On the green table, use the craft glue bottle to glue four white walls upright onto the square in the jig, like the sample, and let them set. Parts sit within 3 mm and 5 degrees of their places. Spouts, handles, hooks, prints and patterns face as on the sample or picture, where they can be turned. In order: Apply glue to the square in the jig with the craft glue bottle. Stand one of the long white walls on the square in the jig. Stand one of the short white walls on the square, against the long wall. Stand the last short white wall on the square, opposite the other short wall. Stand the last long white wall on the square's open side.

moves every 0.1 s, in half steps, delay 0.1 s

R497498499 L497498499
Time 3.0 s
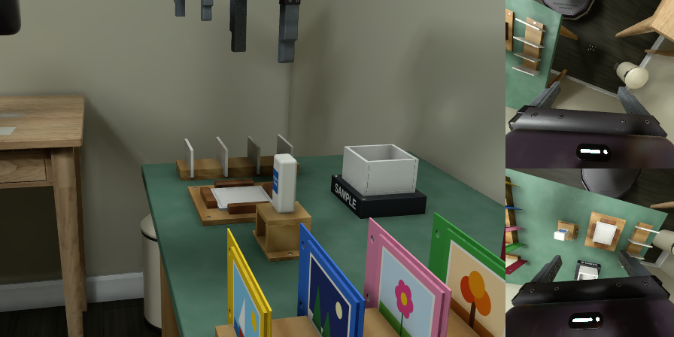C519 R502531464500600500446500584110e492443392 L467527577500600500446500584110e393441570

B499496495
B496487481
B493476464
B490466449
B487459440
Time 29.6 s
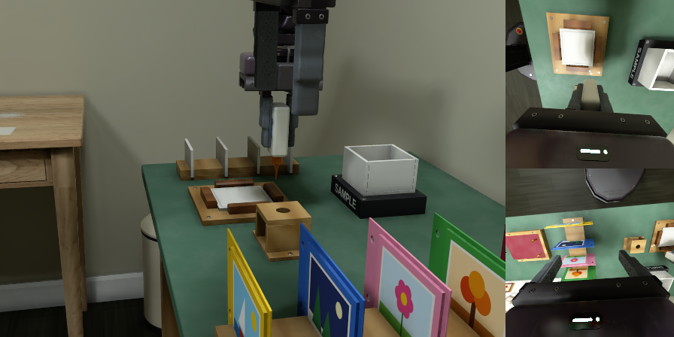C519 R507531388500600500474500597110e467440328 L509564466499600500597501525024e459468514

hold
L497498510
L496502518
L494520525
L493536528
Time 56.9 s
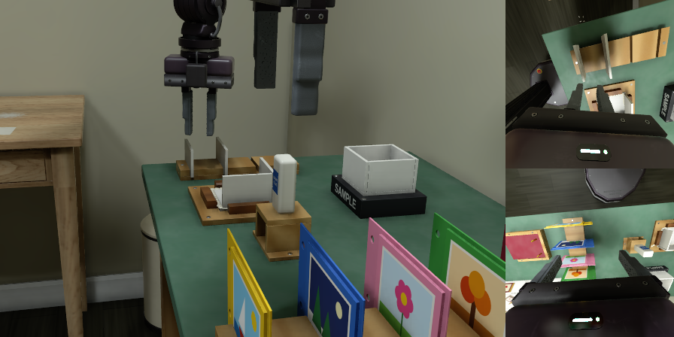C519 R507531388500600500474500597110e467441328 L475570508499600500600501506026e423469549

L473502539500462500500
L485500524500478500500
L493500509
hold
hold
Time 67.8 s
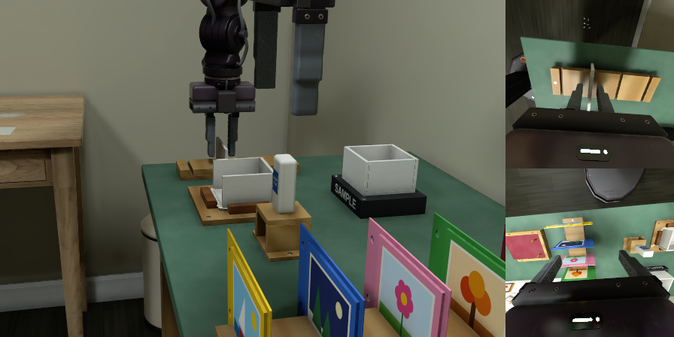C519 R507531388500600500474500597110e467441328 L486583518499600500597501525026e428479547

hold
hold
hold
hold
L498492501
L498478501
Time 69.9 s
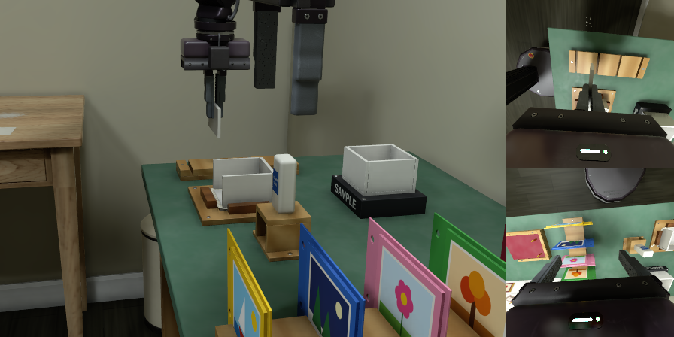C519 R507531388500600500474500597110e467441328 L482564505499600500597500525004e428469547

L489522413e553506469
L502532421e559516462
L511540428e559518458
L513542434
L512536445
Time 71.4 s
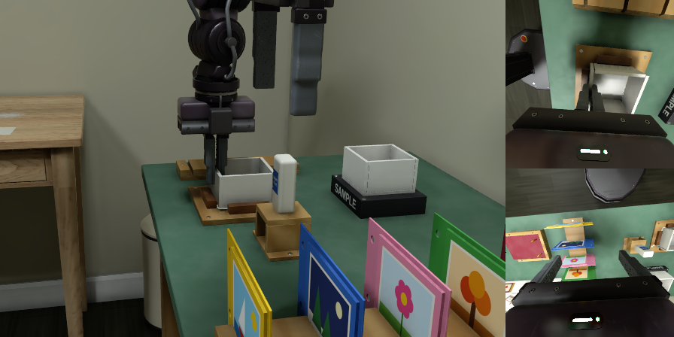C519 R506531388500600500474500597110e467440328 L486582476500600500597500525004e449479530

hold
hold
L498500501
hold
hold
hold
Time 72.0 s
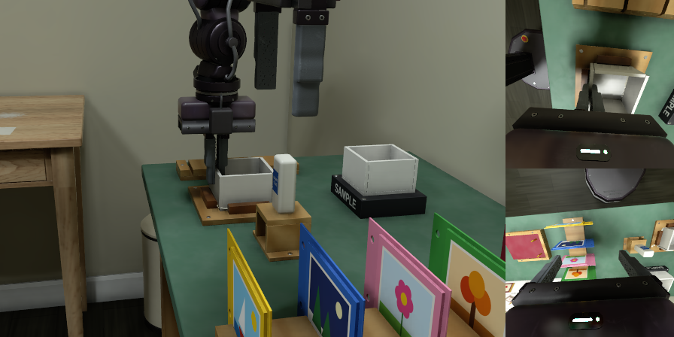C519 R507531388500600500474500597110e467440328 L486582476499600500597501525004e449479530

L498498501
hold
hold
hold
L498498501500500500522
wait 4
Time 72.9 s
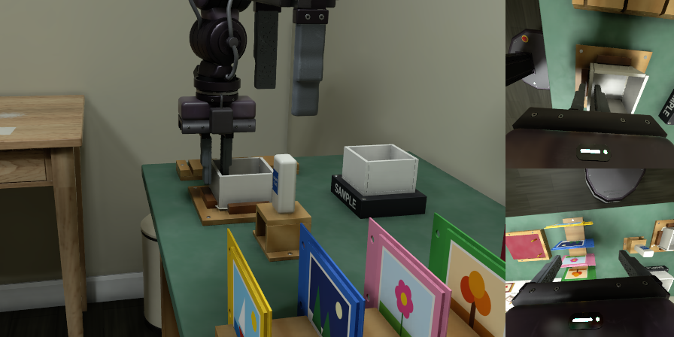C519 R507531388500600500474500597110e467440328 L486582476499600500597501525026e449479530

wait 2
L496496501
L496488501
L498468501
L497442499
L502422493e497448499
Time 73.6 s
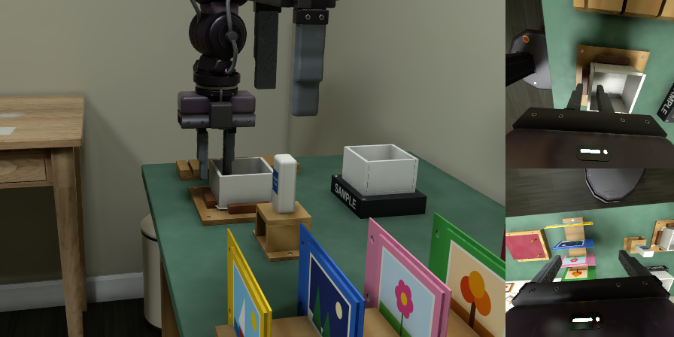C519 R507531388500600500474500597110e467440328 L486577476499600500597501525026e448476532

L509414482500500500540e505428483
L515422469500500500540e513434470
L521432457500500500540e519440457
L520450461500500500540e517450458
L512468475500500500534
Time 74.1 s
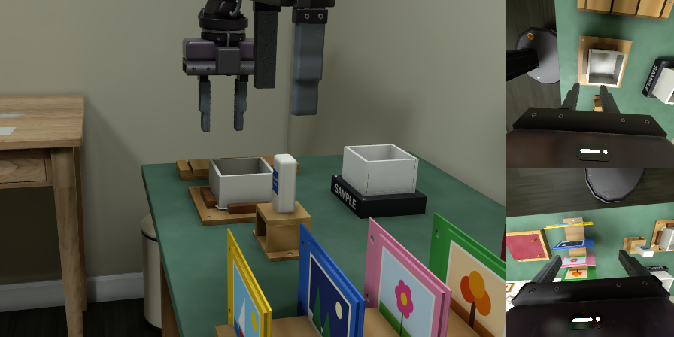C519 R507531388500600500474500597110e467440328 L490556469500600500597500525053e451458524

L504484488
L501494496
hold
hold
hold
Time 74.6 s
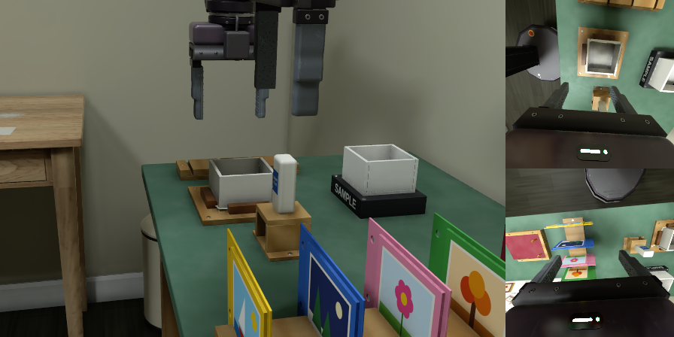C519 R507531388500600500474500597110e467440328 L492553466499600500597501525080e451457522

hold
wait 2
L498498505
hold
hold
L498500501
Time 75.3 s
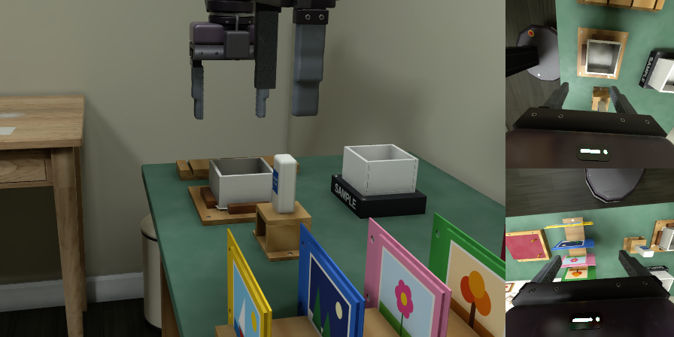C519 R507531388500600500474500597110e467440328 L492553466499600500597501525080e451457522

hold
hold
hold
hold
hold
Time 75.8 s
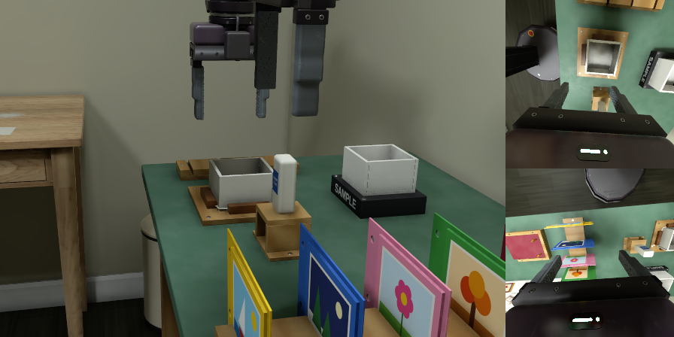C519 R507531388500600500474500597110e467440328 L492553466499600500597501525080e451457522

hold
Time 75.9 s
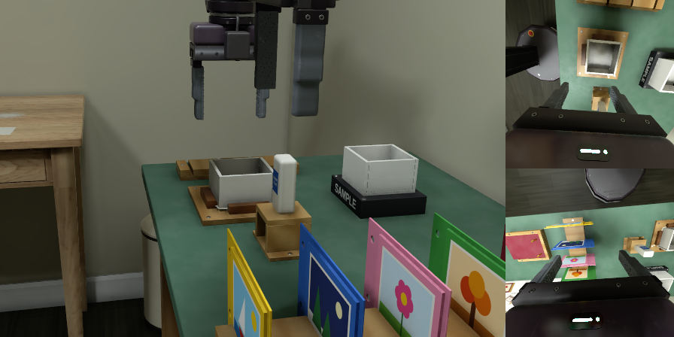C519 R507531388500600500474500597110e467440328 L492553466499600500597501525080e451457522

hold
hold
hold
hold
hold
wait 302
done
